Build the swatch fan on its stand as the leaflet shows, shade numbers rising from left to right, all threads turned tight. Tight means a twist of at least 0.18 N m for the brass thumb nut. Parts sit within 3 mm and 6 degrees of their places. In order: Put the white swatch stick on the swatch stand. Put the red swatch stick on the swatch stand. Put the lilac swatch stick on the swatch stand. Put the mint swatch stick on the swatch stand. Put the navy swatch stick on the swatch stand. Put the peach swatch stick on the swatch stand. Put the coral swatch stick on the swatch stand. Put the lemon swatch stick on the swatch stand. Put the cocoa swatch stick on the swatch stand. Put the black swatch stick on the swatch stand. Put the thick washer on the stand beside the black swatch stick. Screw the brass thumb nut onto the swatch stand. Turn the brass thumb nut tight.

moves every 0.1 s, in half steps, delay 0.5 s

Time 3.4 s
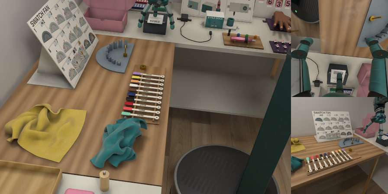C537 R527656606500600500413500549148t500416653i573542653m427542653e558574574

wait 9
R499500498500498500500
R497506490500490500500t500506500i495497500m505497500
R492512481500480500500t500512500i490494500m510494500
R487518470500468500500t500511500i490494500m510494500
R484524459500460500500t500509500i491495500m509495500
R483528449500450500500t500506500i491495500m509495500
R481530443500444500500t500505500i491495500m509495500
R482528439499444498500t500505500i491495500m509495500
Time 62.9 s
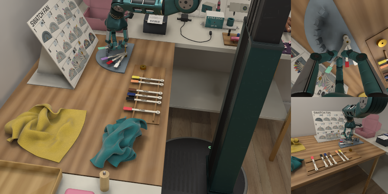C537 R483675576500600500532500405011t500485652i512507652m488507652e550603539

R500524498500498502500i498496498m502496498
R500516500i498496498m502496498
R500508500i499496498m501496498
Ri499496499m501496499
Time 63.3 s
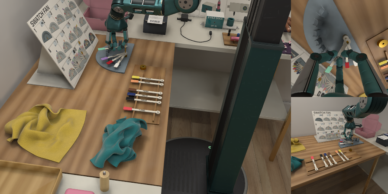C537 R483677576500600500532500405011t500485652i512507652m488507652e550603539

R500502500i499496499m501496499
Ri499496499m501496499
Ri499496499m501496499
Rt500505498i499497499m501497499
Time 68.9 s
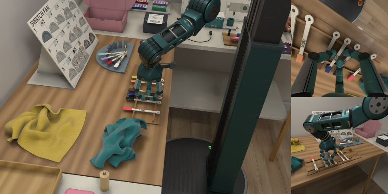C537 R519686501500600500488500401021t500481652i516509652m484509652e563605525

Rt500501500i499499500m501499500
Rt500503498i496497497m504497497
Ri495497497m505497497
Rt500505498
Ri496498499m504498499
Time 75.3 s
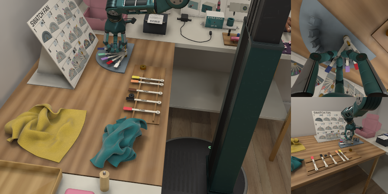C537 R482680579500600500503500400011t500484652i511506651m489506651e542600542

Rt500499500i501500500m499500500
Ri501501500m499501500
Rt500498499i502501500m498501500
Ri502501500m497502500
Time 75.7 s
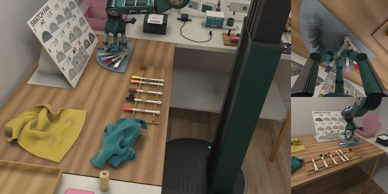C537 R482680579500600500503500400011t500484652i511506651m489506651e541600542

Rt500498500i502501500
Rt500499500i502501500
hold
hold
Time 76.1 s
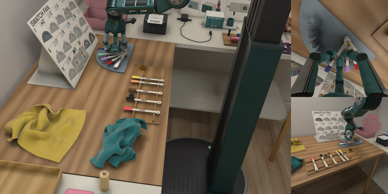C537 R482680579500600500503500400013t500482653i512507651m488507651e542600542

R500496500
R500492500
Ri501501500m499501500
Ri502501501m498501501
hold
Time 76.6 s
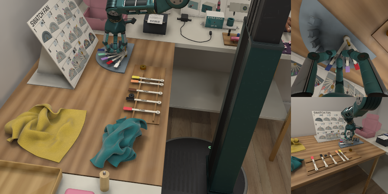C537 R482680579500600500503500400018t500481652i514508651m486508651e542600542

hold
hold
R500484498
R503470492
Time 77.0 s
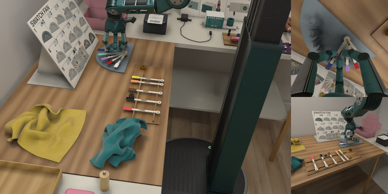C537 R482679579500600500503500400019t500481652i515508651m485508651e542600542

R517464473
R531466449
R550480422500502500500
R564494404500506500500
R572502397498508500500
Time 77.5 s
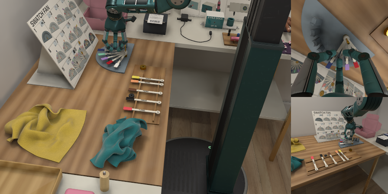C537 R482677578500600500503500400021t500481652i516509652m484509652e542600541

R574506399498508500500
R576510401498508498500
R576512403498508498500
R571512406498510500500
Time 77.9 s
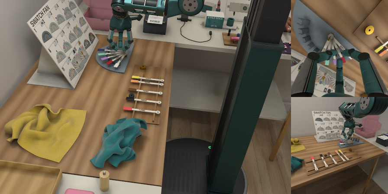C537 R492671563500600501501501400021t500481652i516509652m484509652e557604534

R567516412498510500500
R555522429
R541526448498504498500
R523526470
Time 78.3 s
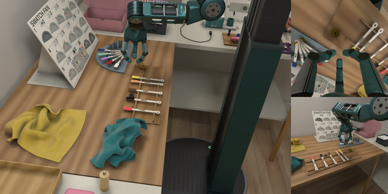C537 R508673541500600501495501400021t500481652i516509652m484509652e572605533

R509524487
R502514496498502500500
hold
hold
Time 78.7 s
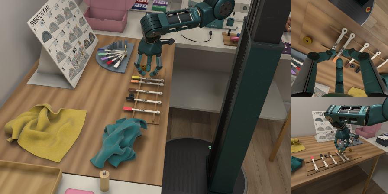C537 R520677526499600501490501401021t500481652i516509652m484509652e577605535

hold
hold
hold
hold
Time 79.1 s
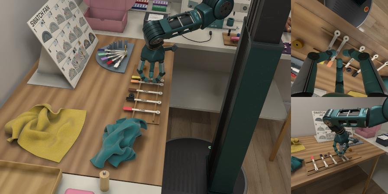C537 R522680524500600500489500401021t500481652i516509652m484509652e576605535

R500514500
R500528500
R500528500
R498522500
R498512500
R500504500
hold
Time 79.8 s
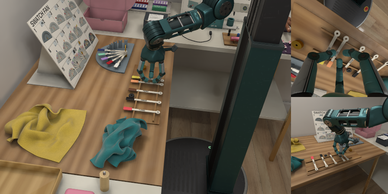C537 R522682524500600500489500401021t500481652i516509652m484509652e576605535

hold
Rt500504500i496498500m504498500
hold
Rt500504500i496498500m504498500
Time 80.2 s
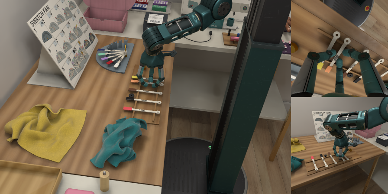C537 R521686524500600500489500401021t500481652i516509652m484509652e575605534

Rt500501500i498499499m502499499
Rt500503498i495497497m505497497
hold
Rt500505498i495497498m505497498
hold
Rm503498499
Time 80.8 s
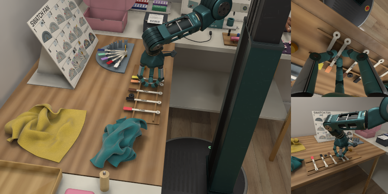C537 R522686524500600500489500401015t500484652i513508653m487508652e575605534

hold
hold
R500486500
R498470504
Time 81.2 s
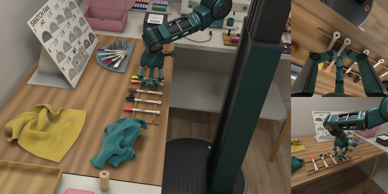C537 R522686524500600500489500401010t500484652i510506651m489506651e575605534

R488458519
R476452538500502500500
R460456562500506498500
R446464583500508498500
R439472593500508500500
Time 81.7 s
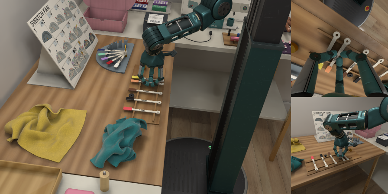C537 R522685524500600500489500401010t500484652i510506651m490506651e575605535

R436476596502508500500
R436480596502508500500
R436480596502508500500
R438484596502508500500
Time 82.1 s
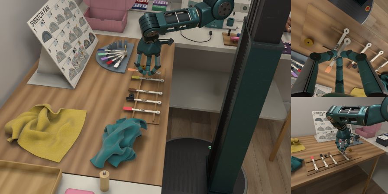C537 R515675534501600499486500401010t500484652i510506651m490506651e574605533

R436488596502510500500
R439494593502508500500
R443502587502506500500
R455514572502506500500
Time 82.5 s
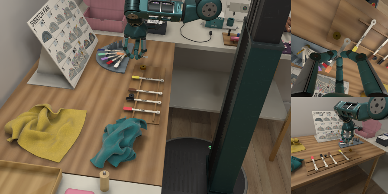C537 R503670553501600499481499402010t500484652i510506651m490506651e565605532

R467522553502506502500
R477520534
R486514521
hold
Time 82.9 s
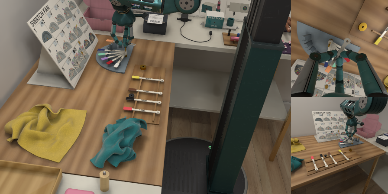C537 R490668573501600499474499403010t500484652i510506651m490506651e548602539

hold
hold
hold
hold
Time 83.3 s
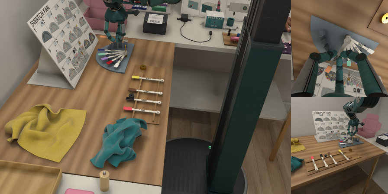C537 R482672586501600499471499404010t500484652i510506651m490506651e535597546

hold
hold
R501502486
R503504474500502500500
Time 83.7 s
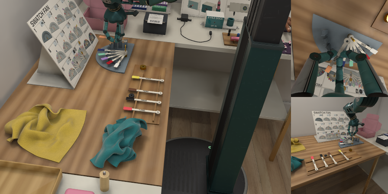C537 R481672587500600500471500404010t500484652i510506651m490506651e535597546

R502504476
R504504484
R501504492
R500504498
R500504502
R500506502
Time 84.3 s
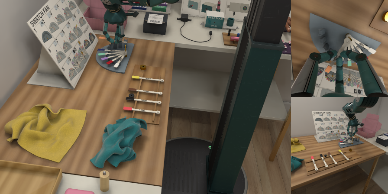C537 R482673584500600500470500405010t500484652i510506651m490506651e536597545

R500508500
R500508500
hold
R500502500
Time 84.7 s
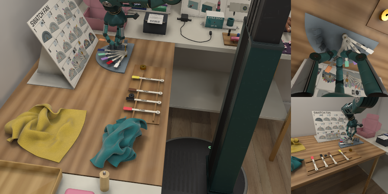C537 R482673582500600500470500405010t500484652i510506651m490506651e536597544

hold
hold
hold
R500508498
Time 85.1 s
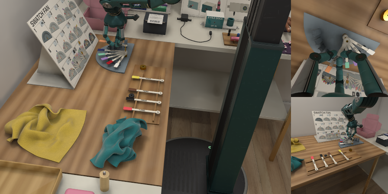C537 R482675582500600500470500405010t500484652i510506651m490506651e536597545

R500514498500498500500
R500518500
R500518500500498500500
R500512500
R498506500
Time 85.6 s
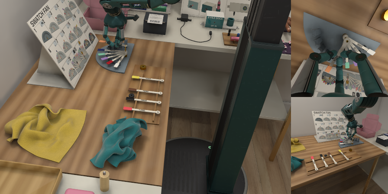C537 R482675582500600500470500405010t500484652i510506651m490506651e536597545

hold
hold
Rt500504498i499499499m501498499
Rt500501500m501499500
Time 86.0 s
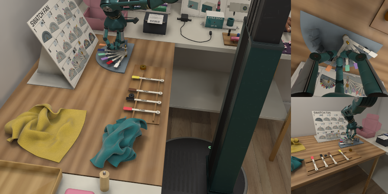C537 R482679582501600500471500404010t500484652i510506651m490506651e535597545

Rt500499500i501500500m499500500
Rt500499500i501501500m499501500
Rt500498499i502501500m498501500
Rt500498499i503501500m497502500
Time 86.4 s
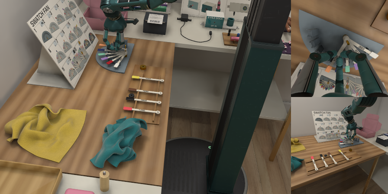C537 R482680582500600500471500404009t500484652i510506651m490506651e534596545

Rt500498500
Rt500499500
Rt500501500
Rt500501500
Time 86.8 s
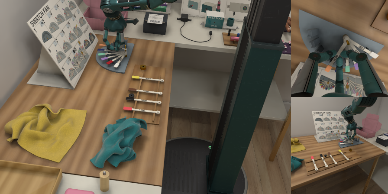C537 R482680582500600500471500404012t500481653i511506651m489506651e534596545

hold
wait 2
R500484498
R503468492500498500500
R511460473500496500500i502501501m498501501
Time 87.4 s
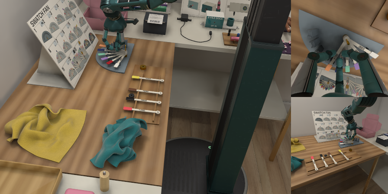C537 R482680582500600500471500404016t500481652i513508651m487508651e534596545

R519462446500494500500i503502501m497502501
R526472414500492500500
R535486391500490500500m498501501
R538498381498488500500
R538504379498488500500
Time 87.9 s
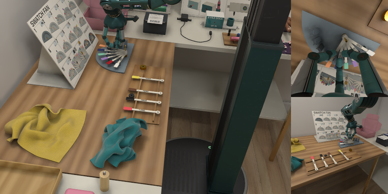C537 R482675581500600500472500404016t500481652i513508651m487508651e536597544

R538508379498488500500
R538512379496488500500i501500500
R538512379496488500500
R538512381496488500500
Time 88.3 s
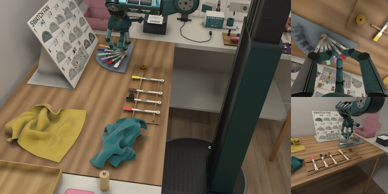C537 R489670561500600500479500402021t500481652i516509652m484509652e548602536

R538514379496488500500
R538514379496490500500
R538514379496492502500
R538512381496494500500
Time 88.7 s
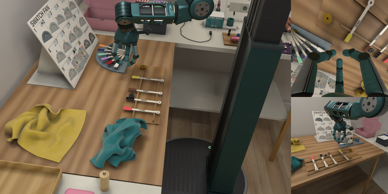C537 R497671535500600500488499401021t500481652i516509652m483510652e558605530

R539512385
R539514393498502498500
R533514413502510498500
R526514436504516498500
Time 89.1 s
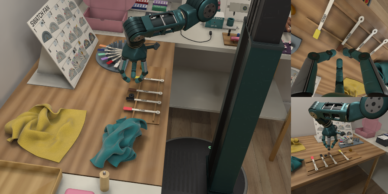C537 R505674509499600498496498400022t500481652i517510652m483510652e561605527

R515518465502514498500
R507518487
R502510496498502498500
hold
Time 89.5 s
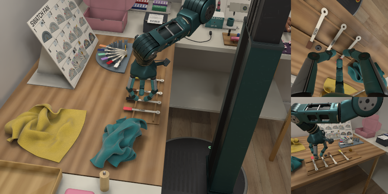C537 R513677486499600498496498400022t500481652i517510652m483510652e557603518

R500500500
hold
hold
hold
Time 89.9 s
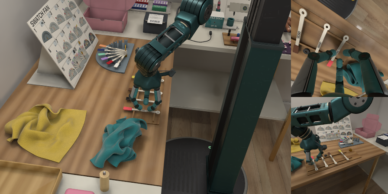C537 R516680479500600500488500401022t500481652i517510652m483510652e553601510

hold
R500514502500498500500
R500528502
R500528500
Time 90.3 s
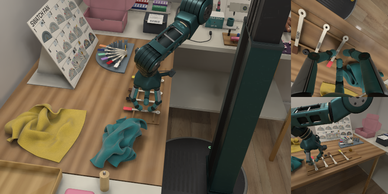C537 R516680479500600500488500401022t500481652i517510652m483510652e553601510

R500522500
R500512500
hold
R500500500
hold
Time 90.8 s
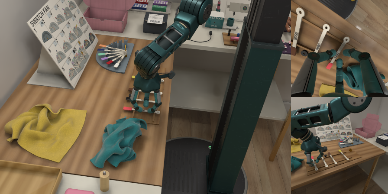C537 R516683479500600500489500401022t500481652i517510652m483510652e552600509

Rt500502500i498499500m502499500
Rt500505500i496498500m504497500
hold
Rt500504500i496498500m504498500
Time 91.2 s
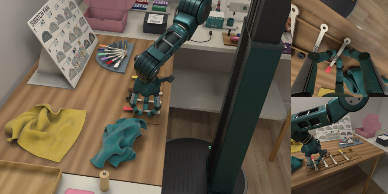C537 R516686479500600500489500401022t500481652i517510652m483510652e551600508

Rt500502499i497498499m503498498
Rt500504498i496497498m505497497
Ri496498497
Rt500506498i495497498m505497498
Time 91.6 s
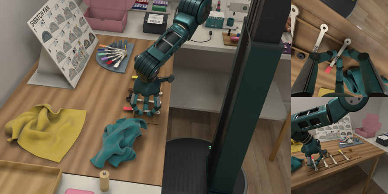C537 R516686479500600500489500401016t500484653i514508652m486508653e551600508

Ri496498499
Ri497498499m504497499
hold
R500498500
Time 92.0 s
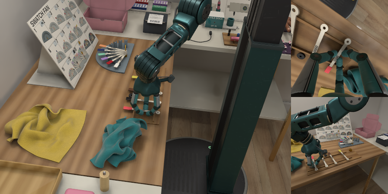C537 R516686479500600500489500401012t500485652i513507652m488507652e551600508

R500486500
R498472504500498500500
R490462523498492502500i498497498m503497498
R479462550496486502500i498497498m503497498
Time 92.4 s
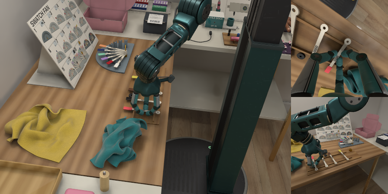C537 R516686479500600500489500401011t500485653i512507652m489506652e551600508

R470466579496492502500t500506497i498497499m503497498
R466472601498500502500i498497499m502497498
R467476611500508500500i498497499m502497498
R467480611502514500500i498496498m502496498
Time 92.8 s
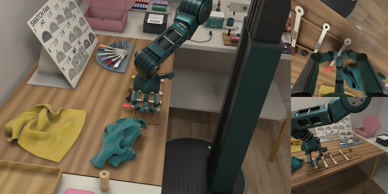C537 R516682480500600500490500400011t500485653i512507652m489506652e552600510

R467482611504516500500i498496498m502496498
R467482611504518500500i498496499m502496499
R469484612504520500500i499497499m502496499
R467484613504520500500i499497499m502496499
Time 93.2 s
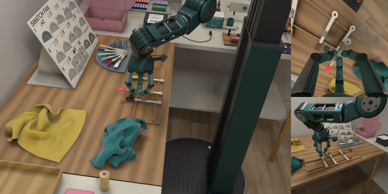C537 R508674501500600496493496400011t500485653i512507652m489507652e560604524

R467484615504520498500i498496498m502496498
R467486613504520500500i498496498m502496498
R467488613504522500500i499496499m502496498
R467488613504522500500i499497499m502496498
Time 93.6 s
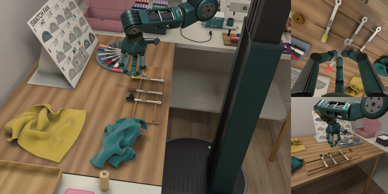C537 R502671522500600498482498402011t500485653i512507652m489507652e561605528

R467492613502520500500i499496499m502496498
R467498613502520500500i499496499m502496499
R469506610502520500500i499496499m501496499
R472514602502518500500i499496499m502496499
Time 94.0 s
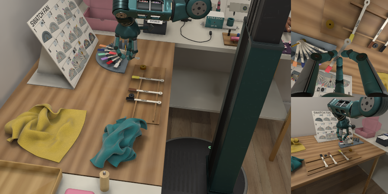C537 R495667550500600499465499406011t500485653i512507651m489507652e554604533

R478520584502516500500i499496499m502496499
R482522565502512500500i499496499m502496499
R488518543502508502500i499496499m502496498
R494512525i499496499m502496498
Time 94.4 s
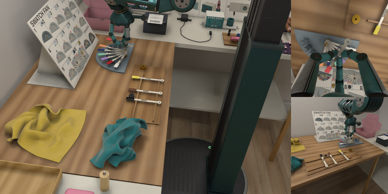C537 R489667571500600499453499412011t500485653i512507652m489507652e545601538

R497506512502502500500t500506497i499496499m502496498
Ri498496498m502496498
Ri498496499m502496499
Ri498496499m502496499
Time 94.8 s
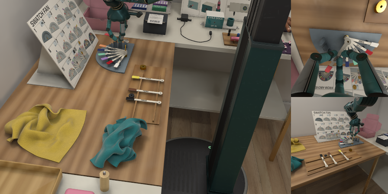C537 R485671588500600499444500417011t500485653i512507652m488507653e534596548

Ri499496499m502496499
Ri499496498m502496498
Ri499496498m502496498
Ri499496498m502496498
